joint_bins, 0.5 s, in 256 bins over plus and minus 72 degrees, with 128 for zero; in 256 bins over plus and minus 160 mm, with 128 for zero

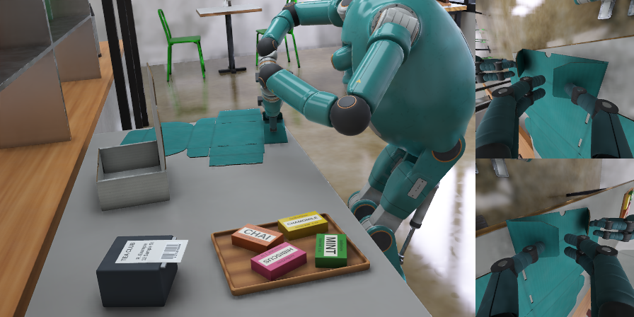R joints 81 76 -74 127 96 -36 -29, 392 -72 61, 2 67 -74, 1 74 67, 29, tips 0 -24 145, 12 22 147, -12 22 147. L joints 49 60 -31 125 87 -66 -32, 394 85 59, 0 -67 -74, 0 74 -67, 29, tips 0 24 146, 12 -22 147, -12 -22 146. Torso joints 416. Base. Camera 443 1693 550, 4 -93 -35, -100 -1 -8

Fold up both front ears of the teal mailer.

125 121 125 124 119 131 132 59 128 128 128 128 128 128 128 128 128 127 123 123 124 121 131 127 59 128 127 128 128 128 128 128 128 128 128 128 128 128
